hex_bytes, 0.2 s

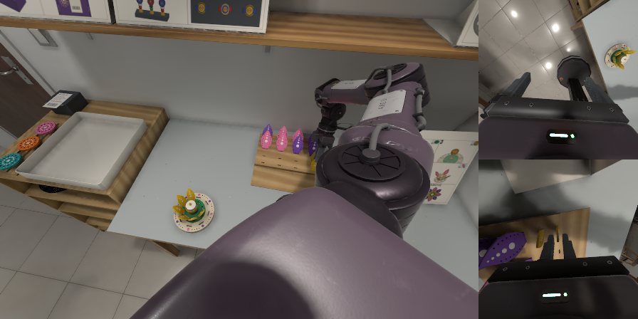R 336 639 477, -8 91 -40, -18 -40 -90, 16. L -462 297 -8, 0 100 0, 71 0 71, 110. Base. Head -45 54. Camera 719, 0 81 59, 100 0 0

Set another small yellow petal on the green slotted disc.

7FA8068B6800800800DA9800800800800800800000800800800800800
